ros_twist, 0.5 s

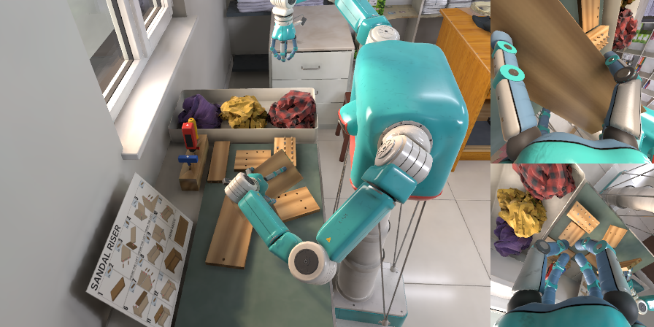R 367 -301 441, -1 0 -100, 0 100 0, 18, tips 0 -16 123, 15 0 123, 0 16 123, -16 0 123. L 394 109 187, -16 -72 -67, 63 -59 49, 113, tips 0 63 124, 93 0 111, 0 -63 125, -93 0 111. Base. Camera 235 957 1090, 18 -71 -68, -98 -18 -7

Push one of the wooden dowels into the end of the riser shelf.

right_twist: {linear: {x: 0.000, y: 0.000, z: 0.000}, angular: {x: 0.00, y: 0.00, z: 0.00}}
right_gripper: {position: 0.018}
right_thumb: {thumb_x: 0.000, thumb_y: 0.000, thumb_z: 0.000}
right_index: {index_x: 0.000, index_y: 0.000, index_z: 0.000}
right_middle: {middle_x: 0.000, middle_y: 0.000, middle_z: 0.000}
right_ring: {ring_x: 0.000, ring_y: 0.000, ring_z: 0.000}
left_twist: {linear: {x: -0.051, y: -0.143, z: 0.034}, angular: {x: -0.59, y: 0.48, z: 0.56}}
left_gripper: {position: 0.098}
left_thumb: {thumb_x: 0.000, thumb_y: 0.000, thumb_z: 0.000}
left_index: {index_x: 0.000, index_y: 0.000, index_z: 0.000}
left_middle: {middle_x: 0.000, middle_y: 0.000, middle_z: 0.000}
left_ring: {ring_x: 0.000, ring_y: 0.000, ring_z: 0.000}
cmd_vel: {linear: {x: 0.000, y: 0.000}, angular: {z: 0.000}}
